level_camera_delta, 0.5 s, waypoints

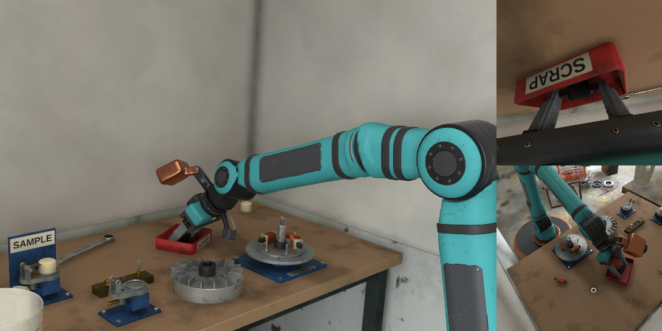R -130 536 1500, -55 74 38, -56 0 -83, 57. Camera 559, 1 23 97, 100 -5 0

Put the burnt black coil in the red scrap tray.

R500502500500500500515
